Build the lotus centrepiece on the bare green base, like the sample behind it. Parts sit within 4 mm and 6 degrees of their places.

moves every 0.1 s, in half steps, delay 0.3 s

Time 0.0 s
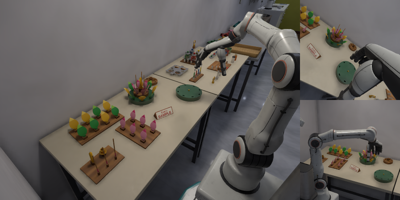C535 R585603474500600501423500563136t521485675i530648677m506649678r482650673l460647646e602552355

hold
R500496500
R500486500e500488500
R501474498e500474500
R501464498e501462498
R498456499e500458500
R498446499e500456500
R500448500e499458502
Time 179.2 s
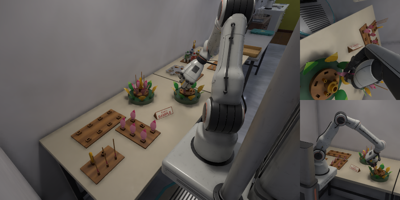C535 R557644495474584548446529421000t522555676i534574678m509575678r485561579l469559572e572521408

R496498498
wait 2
R501498498
hold
R504498500500502500500
R506500501500504500500
R508500502497506501500
R508500502
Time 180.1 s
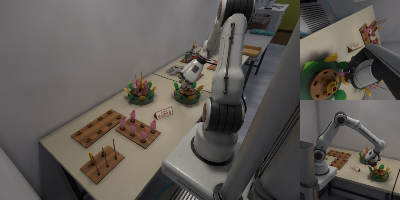C535 R556643495474584548446529421000t522555676i534574678m509575678r485561579l469559572e572521408

R510500503499504502500
R508502502499504502500
R502504501
R496506500500502500500
R494506499
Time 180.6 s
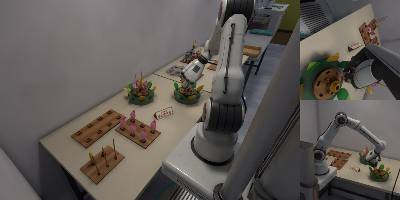C535 R559644496475584548443527422000t522555676i534574678m509575678r485561579l469559572e573521409

R494506499
R496506500
R494506499
R494506499
R494508499
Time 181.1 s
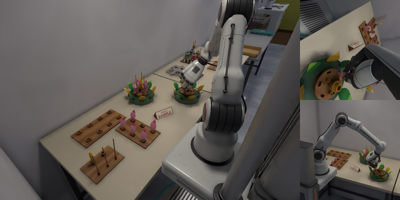C535 R558646496475584548442526423000t522555676i534574678m509575678r485561579l469559572e573522410

R499508497
R504508497
R504508497
R501510498
hold
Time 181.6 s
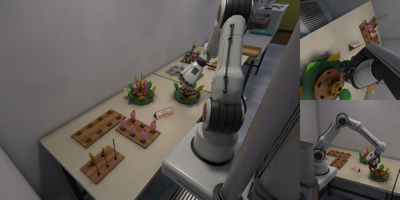C535 R557648497475584548442526423000t522555676i534574678m509575678r485561579l469559572e573523411

hold
hold
hold
R499498497t502507498i499496499m499497499
Rt500501500i500499500m500499500
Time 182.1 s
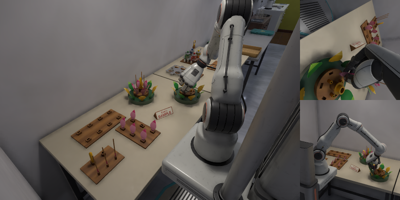C535 R558650497475584548442527423000t522555676i534574678m509575678r485561579l469559572e573523412

R497498496t500499500i500501500m500501500
R497498496t500498500i500501500m500502500
R497498496t500498500i500503500m500502500
Rt500498500m500503500
Rt500494500i500509500m500508500r500498503l501498503
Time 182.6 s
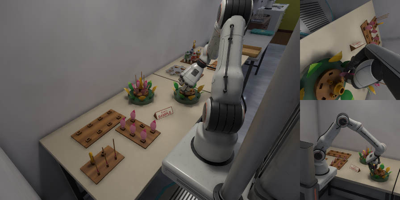C535 R557650496475584548442527423001t522553677i534575679m509576678r485561579l469559572e573523412

Rt500496500i500509500r500499505l500498505
Rt500498500i499506500r501495507l501497509
R499498497r500498508
R495486493r500500506l501500504
R491474486r500501505l501500502
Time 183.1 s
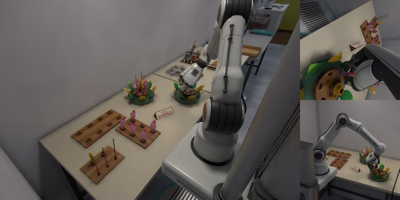C535 R557650496475584548442527423015t522548677i534584678m509584678r486559583l469557576e573523412

R488460480r500500503l500500502
R484456475500496500500r500500503l500500502
R478462468498480499500r500500502l500500502
R475476462498462499500t500498500i500502500m500502500r500500502
R472490458499448497500t500497500i500503500m500503500l501499501
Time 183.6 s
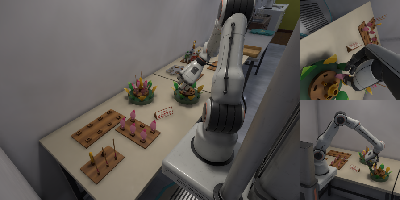C535 R555644493475584548442527423015t522548677i533584679m509585678r486557592l469556583e572520408

R470500455499438497500
R467502455499434497500
R467504455499432497500
R467504455499432497500
R467504455500432496500
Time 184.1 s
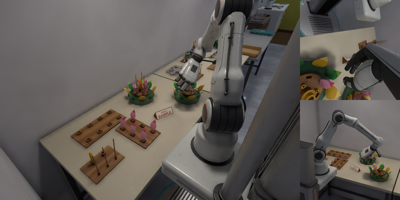C535 R547639482459584534480528406020t521546677i533587679m509587678r486557594l470555584e568518404

R466504457502432496500
R464504456501432498500
R464504456501432498500
R463502455501434498500
R463502455501434498500
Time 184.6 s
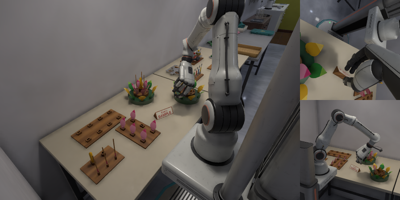C535 R538640468448585506540530413021t521545677i533587679m509588678r486557594l470555584e561518405

R461502454503434499500
R462502453503434499500
R462502453503434499500
R462502453503434499500
R461502454502434501500
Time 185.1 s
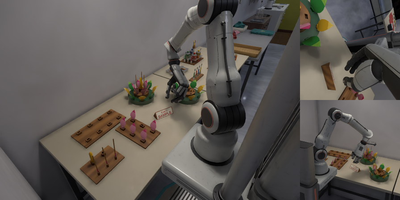C535 R528642455455586476583530454021t521545677i533587679m509588678r486557594l470555584e553516400

R459502453502434501500
R460502452504436502500
R459502449503434504500
R461502450501434503500
R460502452501436503500
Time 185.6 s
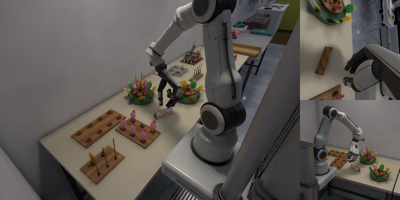C535 R518643441478587456594531513021t521545677i533587679m509588678r486557594l470555584e547514391

R460504452503438504500
R465506455500444504500
R473508461500452504500
R482514475500468504500
R491520486499484502500
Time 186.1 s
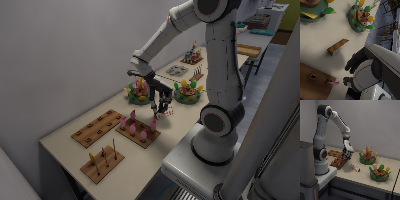C535 R509644428505588452569531565021t521545677i533587679m509588678r486557594l470555584e545511380

R497514496
hold
hold
hold
hold
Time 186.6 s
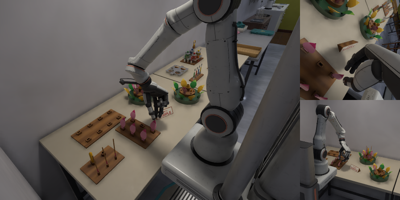C535 R506647423515587454553533578021t521545677i533587679m509588678r486557594l470555584e544510377

hold
R503500499
R504500502
hold
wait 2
R497514492
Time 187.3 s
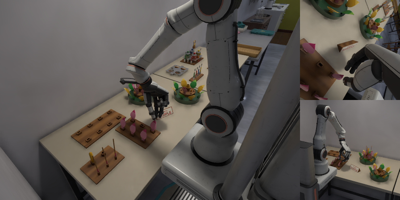C535 R506647423514588454554533578021t521545677i533587679m509588678r486557594l470555584e545510377

R493528487
R491538484
R490540485502498501500t500503500i500496500m500497500
R491534486t500506500i500493500m500494500
R492526489
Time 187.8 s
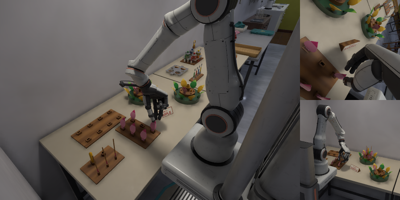C535 R505652421514587454553533578021t521545677i533587679m509588678r486557594l470555584e543511378

R497514494t500505500i500493500m500494500
Rt500504500i500493500m500494500
Rt500504500i500493499m500494500
Rt500505500i500495499m500494500
Rt500501499m500499499
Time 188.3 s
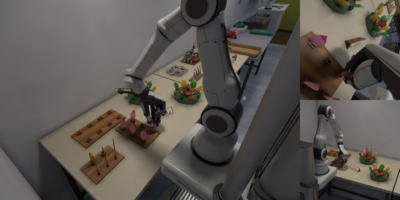C535 R503659418514588454553532579005t522552677i534578679m509580678r486557594l470555584e537513380

Rt500505498i499496499m499498498r500500499l500500499
Rt501510496i498494498m499497497r500500496l501500496
Rt501513496i498493498m499495498
Rr500500496l501501496
Ri499493497r500500496l501501496
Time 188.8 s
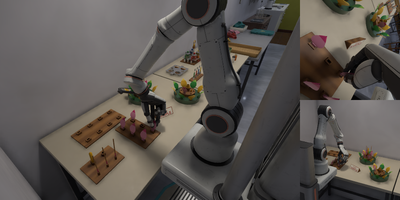C535 R503659418514588454553532579000t521554676i534574679m509575677r486557593l470555584e537513380

R503496499r500500496
R503484499r500501496l501501497
R502468501r500501496l500501497
R500452500
R503438504r499501496l500501497
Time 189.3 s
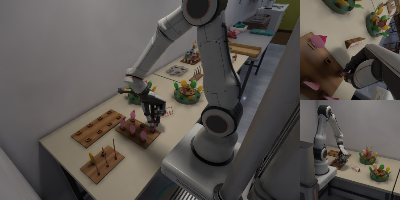C535 R503658418514588454553532579000t521555676i534574678m508575677r486557587l470556578e537513380

R510426519498494499500
R522420539498488499500
R534432563501482498500i498494498r500502498l500501498
R546452585501476498500
R552474598499472497500
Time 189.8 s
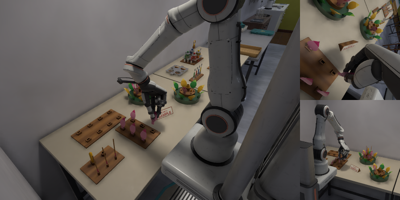C535 R504643421515588455551532580000t521555676i534573678m508575677r486558582l470558574e546510374

R556486604501470498500r499502499
R557494607503468499500
R558498608504466497500
R558500608505468498500
R558500608505468498500
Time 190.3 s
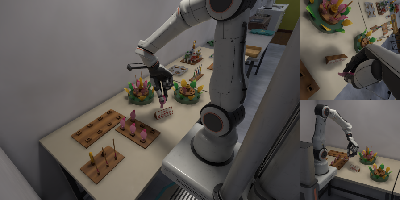C535 R517633446525588459531532590000t521555676i534574678m508575677r486561580l469559572e552509374

R559500606504468500500
R559500606504468500500
R560500609506468501500
R559500606507468499500
R558500605507468499500
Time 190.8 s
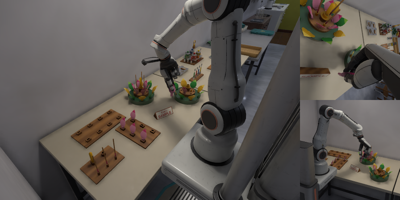C535 R533633475536588469503532595000t521555676i534574678m508575677r485561580l469559572e552511383

R557502602504468500500
R556506600504468500500
R554512594504470500500
R548524584506474501500
R541534569505480503500
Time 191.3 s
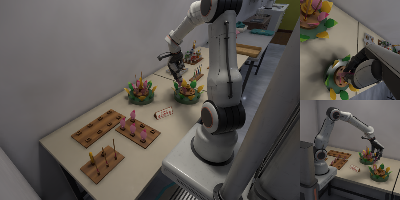C535 R548633504544588483476530592000t521555676i534574678m508575677r485561580l469559572e554515397

R526540541504488502500
R512538515
R502524501
R499508497503498499500
hold
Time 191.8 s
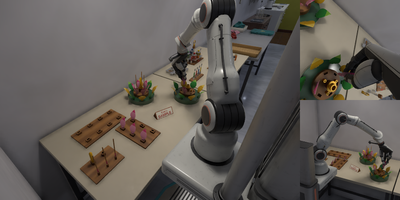C535 R558641522545589491460529587000t521555676i534574678m508575677r485561580l469559572e557522411

hold
R501498498
hold
hold
R500498496
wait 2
